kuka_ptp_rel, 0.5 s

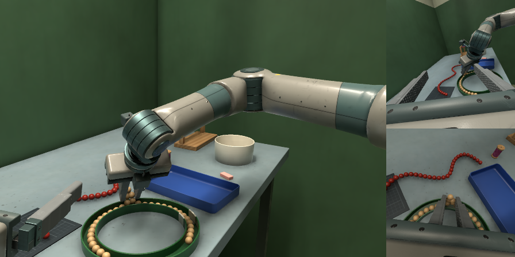R joints 92 33 -99 110 -127 101 118, 681 -244 45, 47 -43 -77, -67 -74 0, 25. L joints 36 6 3 111 79 -84 140, 644 51 207, 32 -94 -7, -94 -31 -13, 128. Torso joints 577. Camera 258 342 412, 39 -88 -27, -91 -41 3

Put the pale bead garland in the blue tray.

R: PTP_REL {A1 2.42, A2 0.11, A3 1.91, A4 0.29, A5 2.43, A6 2.01, A7 -1.55}
R: GRIP(15.5)
